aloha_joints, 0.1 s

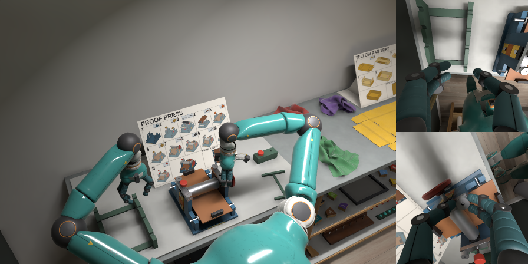R joints 146 80 -89 123 -58 90 108, 386 -174 161, 1 -1 -100, -81 58 -1, 21, tips 0 -20 145, 12 18 146, -12 19 147. L joints 133 70 -67 102 -62 108 -28, 448 168 221, -1 1 -100, -12 -99 0, 42, tips 0 30 145, 12 -29 147, -12 -29 147. Torso joints 376. Base. Camera -372 443 1177, 65 -42 -63, -54 -84 0
[2.324, 1.220, -1.174, 1.787, -1.089, 1.894, -0.491, 0.33, 0.000, 0.030, 0.145, 0.012, -0.029, 0.147, -0.012, -0.029, 0.147, 2.556, 1.394, -1.557, 2.153, -1.018, 1.578, 1.891, 0.17, 0.000, -0.020, 0.145, 0.012, 0.018, 0.146, -0.012, 0.019, 0.147, 0.376, 0.000, 0.000, 0.000]

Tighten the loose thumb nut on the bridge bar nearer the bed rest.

[2.324, 1.220, -1.174, 1.787, -1.089, 1.893, -0.491, 0.33, 0.000, 0.030, 0.145, 0.012, -0.029, 0.147, -0.012, -0.029, 0.147, 2.556, 1.394, -1.557, 2.153, -1.018, 1.577, 1.893, 0.30, 0.000, -0.028, 0.145, 0.012, 0.027, 0.146, -0.012, 0.027, 0.147, 0.376, 0.000, 0.000, 0.000]
